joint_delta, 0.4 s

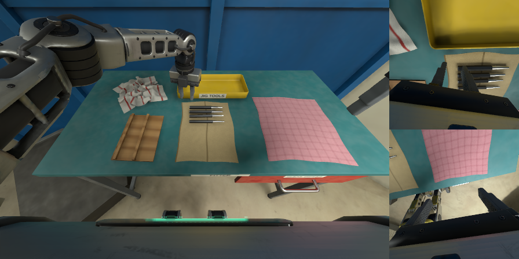R joints 20 114 -5 122 118 -91 27, 293 -380 1114, 0 0 -100, 0 -100 0, 110. L joints 91 3 -109 49 -76 76 30, 560 33 916, 0 0 -100, -25 -97 0, 35. Torso joints 436. Base. Head 0 55. Camera 112 0 1298, 57 0 -82, 0 -100 0

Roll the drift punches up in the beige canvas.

L472487489460499481610503 B500500500
